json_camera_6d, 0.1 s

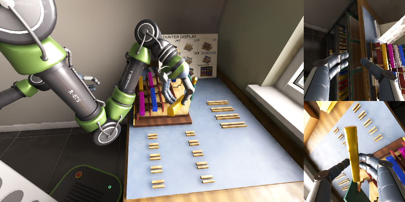R 93 -1 489, 19 88 44, -86 -7 51, 18, tips 0 -18 145, 12 17 147, -12 18 146. L -319 -89 776, 58 15 80, 76 -45 -47, 28, tips 0 23 146, 12 -22 147, -12 -22 146. Base. Camera 523, 1 -77 -64
{"right": {"position": [0.093, -0.001, 0.489], "rotation": [-0.479, 0.472, -0.740, -0.857, -0.071, 0.510], "gripper": 0.018, "thumb": [0.000, -0.018, 0.145], "index": [0.012, 0.017, 0.147], "middle": [-0.012, 0.018, 0.146]}, "left": {"position": [-0.319, -0.089, 0.776], "rotation": [-0.292, -0.879, 0.377, 0.759, -0.453, -0.467], "gripper": 0.028, "thumb": [0.000, 0.023, 0.146], "index": [0.012, -0.022, 0.147], "middle": [-0.012, -0.022, 0.146]}, "base": [0.000, 0.000, 0.000]}

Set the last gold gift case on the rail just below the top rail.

{"right": {"position": [0.080, -0.040, 0.530], "rotation": [-0.280, 0.547, -0.789, -0.939, 0.015, 0.344], "gripper": 0.004, "thumb": [0.000, -0.008, 0.141], "index": [0.012, 0.007, 0.143], "middle": [-0.012, 0.010, 0.144]}, "left": {"position": [-0.319, -0.089, 0.776], "rotation": [-0.292, -0.879, 0.377, 0.759, -0.453, -0.467], "gripper": 0.028, "thumb": [0.000, 0.023, 0.146], "index": [0.012, -0.022, 0.147], "middle": [-0.012, -0.022, 0.146]}, "base": [0.000, 0.000, 0.000]}
